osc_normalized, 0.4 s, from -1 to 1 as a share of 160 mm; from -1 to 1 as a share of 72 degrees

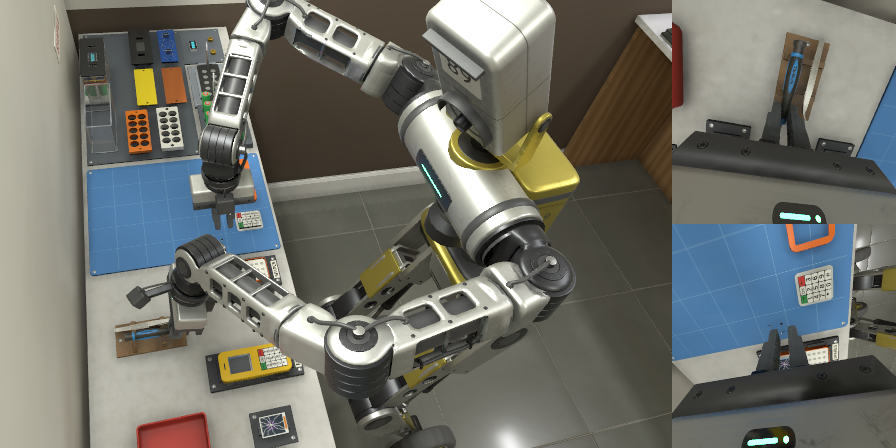R 419 -180 62, 0 0 -100, -100 9 0, 13. L 551 10 40, 26 -3 -97, -10 -100 0, 10. Base. Camera 572 534 1006, -30 -54 -78, -93 34 12

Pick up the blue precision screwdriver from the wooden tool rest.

[0.000, 0.000, 0.000, 0.000, 0.000, 0.000, 0.77, 0.000, 0.000, 0.023, 0.000, 0.000, 0.000, 1.00, 0.000, 0.000, 0.000]
